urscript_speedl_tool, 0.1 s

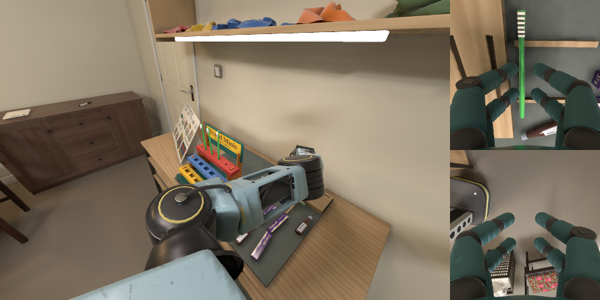R 471 331 -478, 2 100 -1, 58 -2 -81, 24, tips 19 -20 131, 19 20 131, -19 20 131, -19 -20 131. L 310 599 526, 0 100 0, -76 0 -65, 16, tips 19 17 130, 19 -15 129, -19 -15 130, -19 15 129. Base. Head 70 34. Camera 647, 0 56 83, 100 0 0

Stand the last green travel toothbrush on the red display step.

speedl(in_tool([0.000, 0.000, 0.000, 0.00, 0.00, 0.00]), a=5) # right
rq_move(200) # right
set_thumb([0.000, 0.000, 0.000]) # right
set_index([0.000, 0.000, 0.000]) # right
set_middle([0.000, 0.000, 0.000]) # right
set_ring([0.000, 0.000, 0.000]) # right
speedl(in_tool([-0.001, 0.001, 0.020, 0.00, 0.00, 0.00]), a=5) # left
rq_move(228) # left
set_thumb([0.000, -0.015, 0.000]) # left
set_index([0.000, 0.000, 0.000]) # left
set_middle([0.000, 0.010, 0.000]) # left
set_ring([0.000, 0.000, 0.000]) # left
set_base([0.000, 0.000, 0.00])
set_head([0.00, 0.00])
